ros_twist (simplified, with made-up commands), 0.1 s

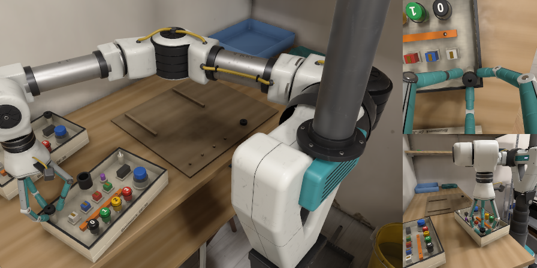R 470 265 69, 0 0 -100, 40 92 0, 25, tips 0 -19 199, 16 10 200, -17 10 199. Base. Camera -127 376 711, 54 -55 -64, -71 -70 0

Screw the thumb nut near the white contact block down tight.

twist: {linear: {x: 0.000, y: 0.000, z: 0.011}, angular: {x: 0.00, y: 0.00, z: -0.11}}
gripper: {position: 0.018}
thumb: {thumb_x: 0.000, thumb_y: 0.032, thumb_z: 0.000}
index: {index_x: -0.029, index_y: -0.021, index_z: 0.000}
middle: {middle_x: 0.028, middle_y: -0.015, middle_z: 0.000}
cmd_vel: {linear: {x: 0.000, y: 0.000}, angular: {z: 0.00}}
